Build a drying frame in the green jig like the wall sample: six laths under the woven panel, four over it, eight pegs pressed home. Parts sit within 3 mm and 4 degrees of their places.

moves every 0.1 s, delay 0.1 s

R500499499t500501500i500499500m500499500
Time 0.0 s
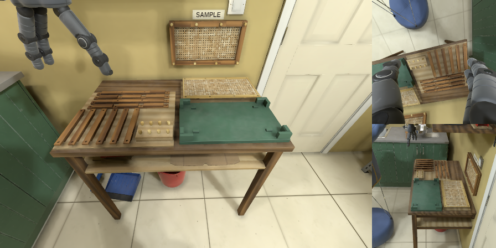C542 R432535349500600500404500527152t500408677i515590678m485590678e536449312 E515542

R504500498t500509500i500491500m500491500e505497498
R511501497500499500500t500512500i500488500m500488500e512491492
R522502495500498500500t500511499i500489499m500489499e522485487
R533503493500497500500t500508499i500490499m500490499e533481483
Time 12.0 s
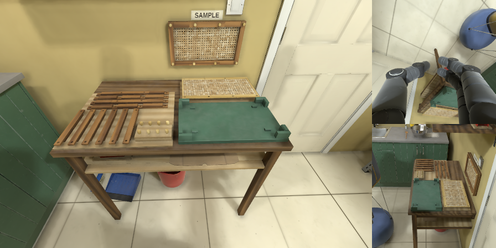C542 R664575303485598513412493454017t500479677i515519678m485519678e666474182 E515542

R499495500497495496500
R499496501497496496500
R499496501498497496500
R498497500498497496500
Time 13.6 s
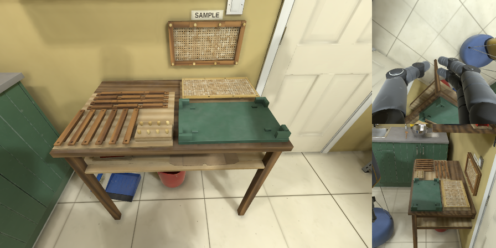C542 R664572305499600500421499439017t500479677i515519678m485519678e657458197 E515542

R498498500
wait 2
E498500
E485500
E461500
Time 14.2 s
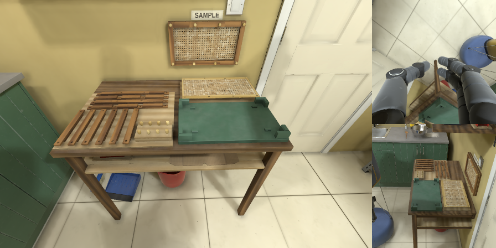C542 R664572305500600500421500439017t500479677i515519678m485519678e657457198 E515542

E429500
E398500
E372500
E354500
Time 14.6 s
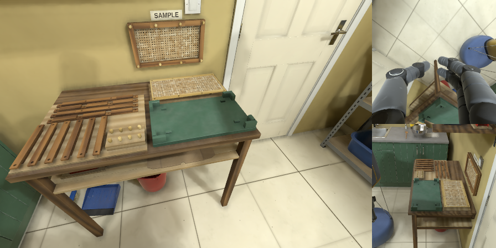C542 R631572353500600500444500417017t500479677i515519678m485519678e659457249 E497542

E346500
E348500
E360500
E382500
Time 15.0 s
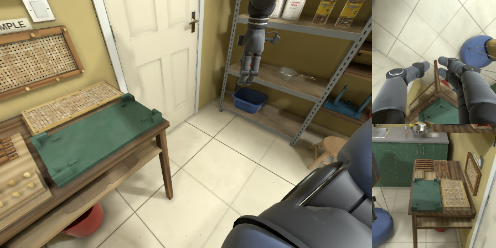C542 R529572408500600500506500400017t500479677i515519678m485519678e614457342 E459542

E412500
E447500
hold
hold
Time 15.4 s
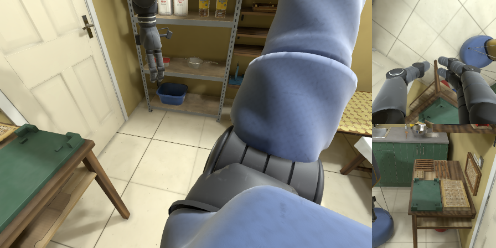C542 R462572407500600500542500409017t500479677i515519678m485519678e565457376 E438542

hold
hold
hold
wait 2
B500504504
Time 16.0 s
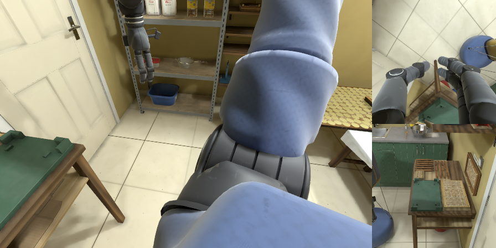C542 R459572406500600500543500410017t500479677i515519678m485519678e562457377 E437542

B499511512
B498519521
B497527529
B496535538
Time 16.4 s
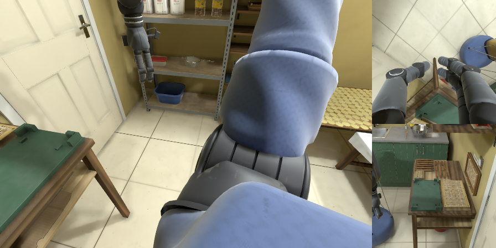C542 R458572406500600500543500410017t500479677i515519678m485519678e562457376 E437542

B495543546
B494549553
B493555560
B492560565
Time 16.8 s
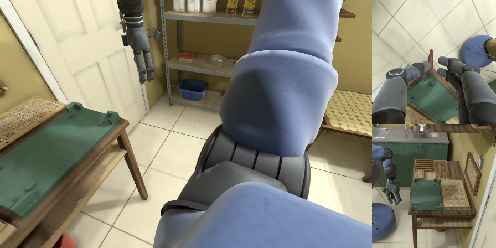C542 R458572406500600500543500410017t500479677i515519678m485519678e562457377 E437542

B491564569
B490567573
B490569575
B490570576
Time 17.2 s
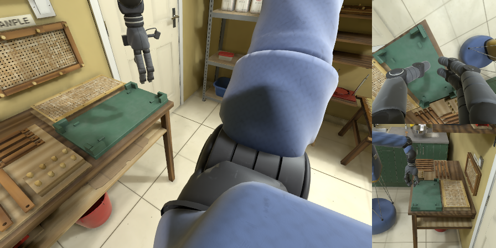C542 R459572406500600500543500410017t500479677i515519678m485519678e568457379 E437542

B490570576
B490568574
B490566572
B491564569
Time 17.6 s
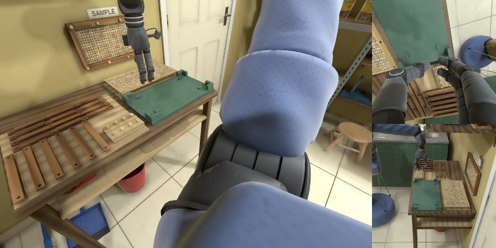C542 R459572406500600500543499410017t500479677i515519678m485519678e563457377 E437542

B492559564
B493554559
B494548552
B495541544
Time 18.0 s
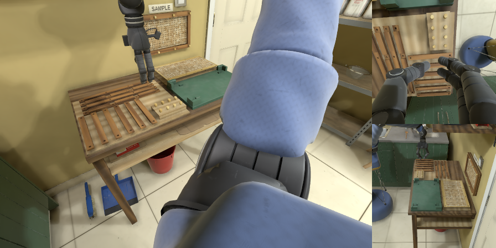C542 R459572407501600500543500410017t500479677i515519678m485519678e567457379 E437542

B496534537
B497526528
B498517519
B499509510
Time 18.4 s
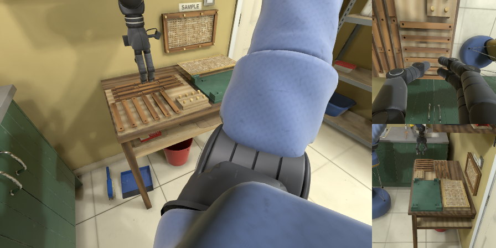C542 R459572407501600500543500410017t500479677i515519678m485519678e563457378 E437542

hold
hold
hold
hold
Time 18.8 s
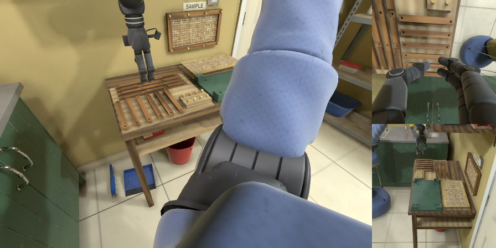C542 R459572407500600500543500410017t500479677i515519678m485519678e562457377 E437542

hold
R500493498e500497502
R501486499e500489502
R501478499e500482502
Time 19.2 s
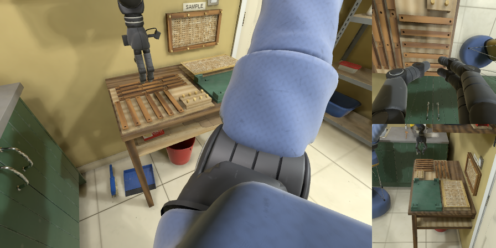C542 R459572406500600500543500410017t500479677i515519678m485519678e562457377 E437542

R500473498e500479501
R500472498e500479501
R500474499e500480501
R500478499e500482502
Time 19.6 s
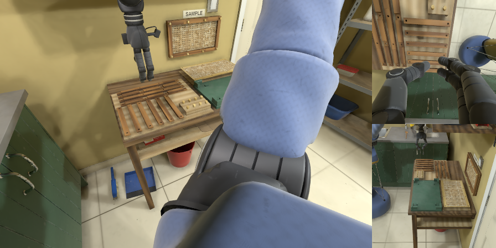C542 R459570406500600500543500410017t500479677i515519678m485519678e562456376 E437542

R500479499e500482503
R501480499e500483504
R501484499e500485505
hold
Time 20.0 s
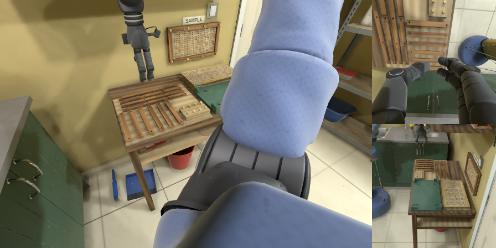C542 R459572406500600500543500410017t500479677i515519678m485519678e562457377 E437542

hold
hold
hold
hold
R500502502
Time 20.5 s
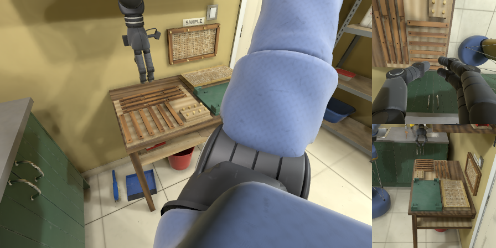C542 R459572406500600500543500410017t500479677i515519678m485519678e562457377 E437542

R500508508
R500516516
R500523524
R500529530
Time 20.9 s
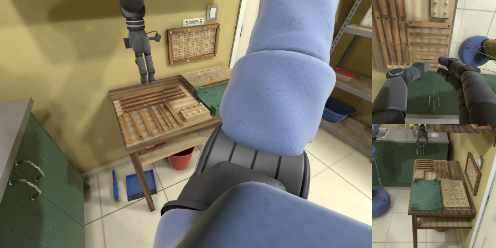C542 R459576411500600500543499410017t500479677i515519678m485519678e561459380 E437542

R499533533
R499534535501500501500
R500535536
R500535536
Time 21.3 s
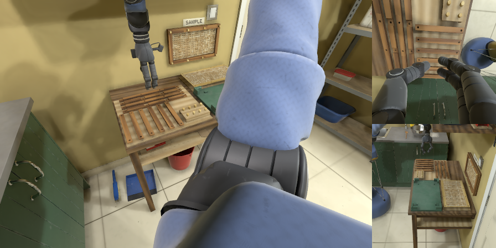C542 R458591425500600499543499410017t500479677i515519678m485519678e556467388 E437542

R499535536502500501500
R499535536
R500536535
R500537531
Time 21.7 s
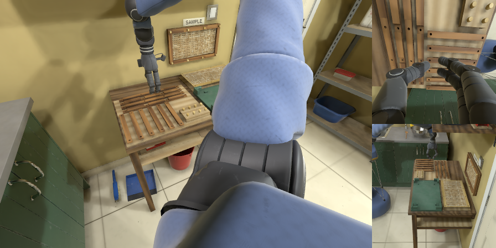C542 R458609443500600499543499410017t500479677i515519678m485519678e547478398 E437542

R500536525
R500530516
R500524508
R499514502
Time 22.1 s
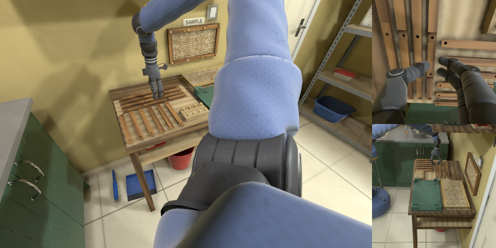C542 R458624453500600499544500410017t500479677i515519678m485519678e543486403 E437542

R500506500
hold
R500499499
hold
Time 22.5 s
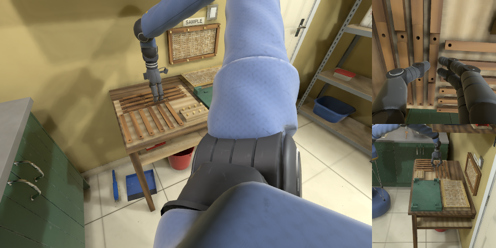C542 R458628454499600500544501410017t500479677i515519678m485519678e542487404 E437542

hold
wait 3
R500497498
R499497498
hold
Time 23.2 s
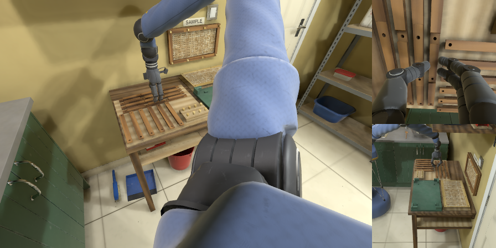C542 R457627454499600500544501410017t500479677i515519678m485519678e542487404 E437542

hold
hold
R500502499
R499506499
R499508498
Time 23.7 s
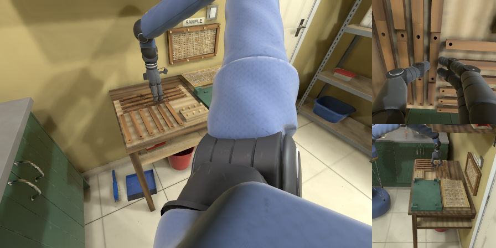C542 R457629454499600500544501410017t500479677i515519678m485519678e541488405 E437542

R499507498
hold
hold
R501498499
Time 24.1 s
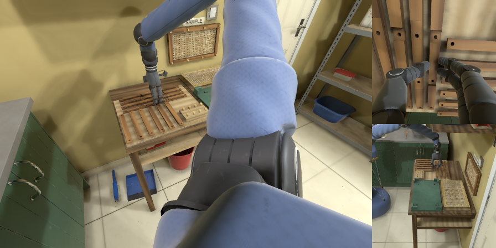C542 R457631454499600500544501410017t500479677i515519678m485519678e541489405 E437542

hold
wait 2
R501499497t500495500i500506500m500506500
R502500495
R503501494t500496500
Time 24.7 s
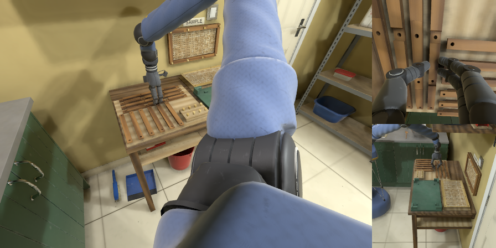C542 R457632453499600500544501410019t500478677i515520678m485520678e541489405 E437542

R503502494i500503500
R502502494i500503500
R502502495m500502500
R501501498
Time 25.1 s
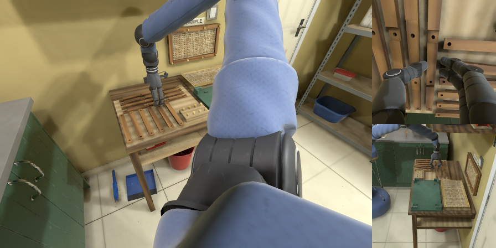C542 R458633451499600501544501410028t500474677i515524678m485524678e542490405 E437542

R500500500
hold
Ri500500501
hold
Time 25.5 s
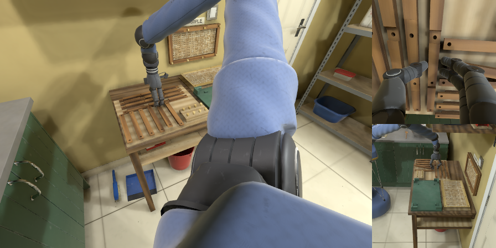C542 R458633452499600500544501410029t500474677i515525678m485525678e542490406 E437542

Ri500499500
Rt500505500i500495500m500497501
Ri500494500m500496501
Rt500502500i500494500m500495500
Rt500499500i500498500m500494500
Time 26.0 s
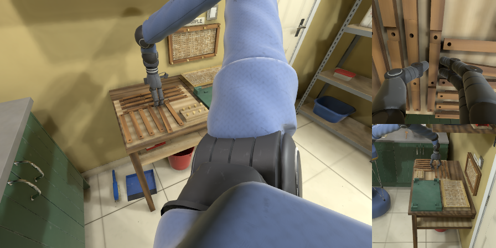C542 R458633452499600500544501410022t500477677i515521679m485522679e542490406 E437542

Ri500499499m500494499
Rt500505499i500496499m500498499
Rt500512496i500492497m500495497
Rt500516494i500489496m500491496
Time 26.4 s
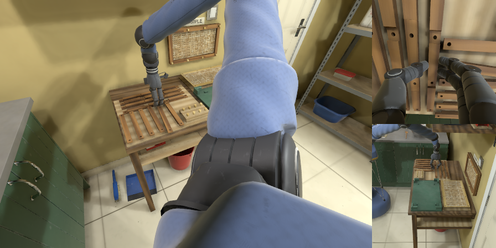C542 R458633452499600500544501410021t500476677i515520678m485519679e542490406 E437542

Rt500516494i500488496m500489496
hold
hold
R500492499t500514495
R501485499
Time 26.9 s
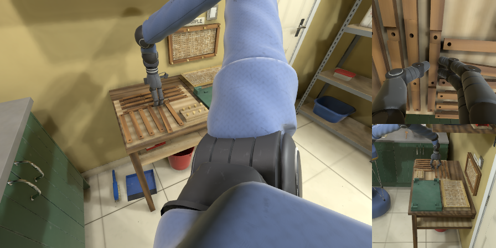C542 R458633452499600500544501410018t500479676i515519678m485519678e542489405 E437542

R504476500
R509470503t500510496i500492497m500493498
R519470508
R529476512i500493498
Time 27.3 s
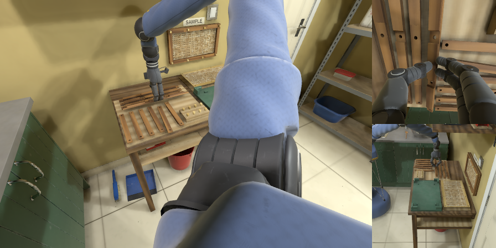C542 R459625453499600501544501410006t500485675i515513676m485513676e546485403 E437542

R539485517t500511495
R544492520
R547496521i500493498
R548497521
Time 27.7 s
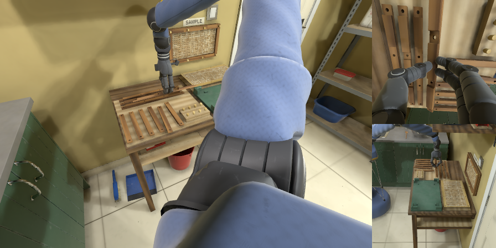C542 R477618461498600500544501410006t500485675i515513676m485513676e560484398 E437542

R548498521e517500495
R547498521
R547498522
R547498521
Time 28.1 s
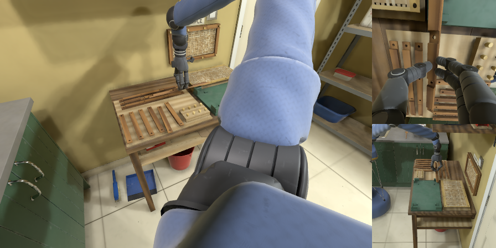C542 R498618471499600500544501410006t500484675i515513677m485513676e568484395 E437542

R548498521
R548498522
R548498522
R548498521
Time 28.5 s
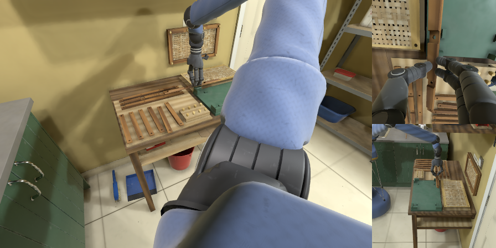C542 R519618481499600500544501410006t500484675i515513677m485513676e573484392 E437542

R548498521
R548498521
R548498522
R547498522501499500500
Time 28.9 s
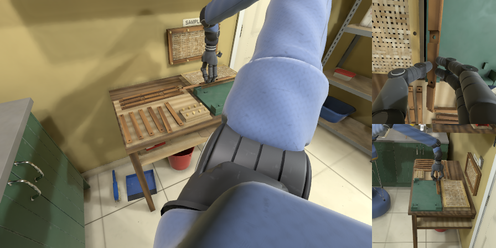C542 R537618489499600500543501410006t500484675i515513677m485513676e575484392 E437542

R545499520
R542501518
R533504514
R523507509
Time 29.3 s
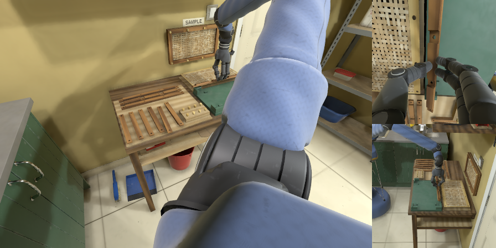C542 R557619498498600500544501410006t500484675i515513677m485513676e576487393 E437542

R512505505
R505503501
R502500499t500512495m500495499
hold
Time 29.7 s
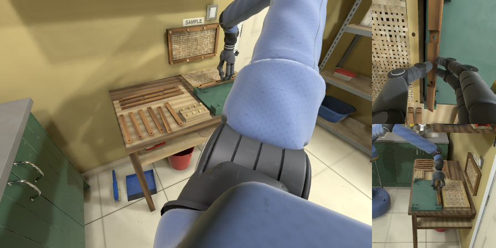C542 R563622501499600500544501410006t500484675i515513677m485513676e576490394 E437542

hold
hold
Rt500513495m500493498
hold
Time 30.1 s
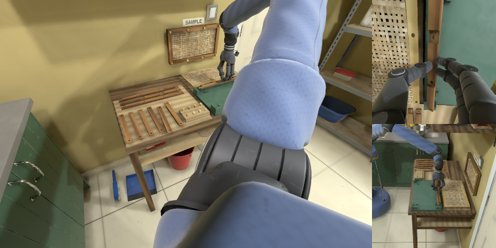C542 R564622501499600501544501410006t500485675i515513677m485513677e577490394 E437542

hold
Rt500513494i500491497
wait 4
R498498497
R496498496499500501500
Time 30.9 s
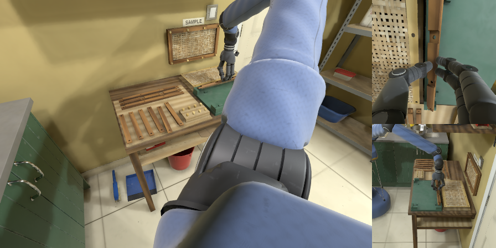C542 R563622501499600501544501410005t500485676i515513677m485513677e577490394 E437542

R495498496
R496499497500500501500
R498499498500500501500
R500499498
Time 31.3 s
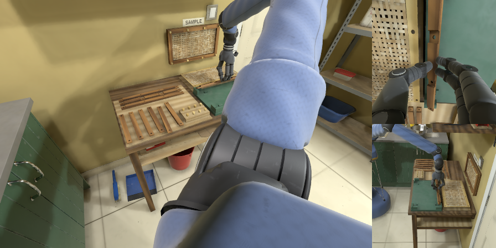C542 R562622501498600500544501410005t500485676i515513677m485513677e577490394 E437542

hold
hold
hold
R502499497504500502500e510502496
R504499496509500504500e522496486
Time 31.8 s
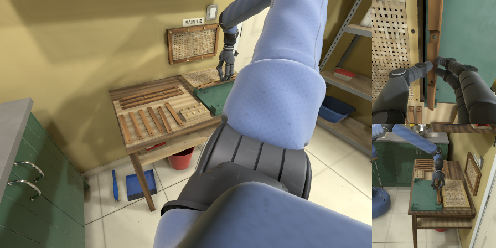C542 R562622500496600502544504410005t500485676i515513677m485513677e579490393 E437542

R506498495511501506500e527494481
R505498495512501507500e527493480
R504498495514500507500e529494478
R504497494514500507500
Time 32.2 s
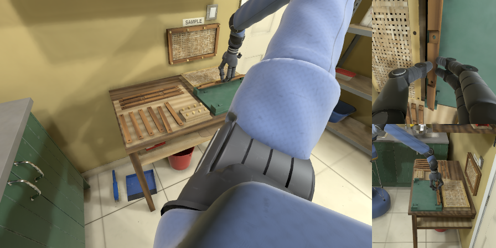C542 R563622500488597520542523412005t500485676i515513677m485513677e591484382 E437542

R504498494514501507500
R505498495513501507500t500514493i500492497m500492497
R504499495510501506500
hold
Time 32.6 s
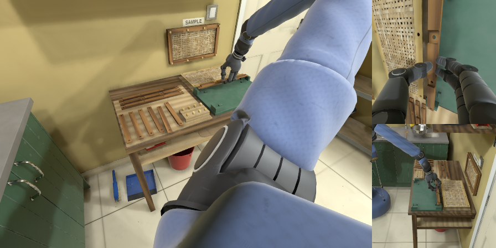C542 R565622498480591536539541417005t500485676i515513677m485513677e601484374 E437542

hold
R500498499
hold
hold
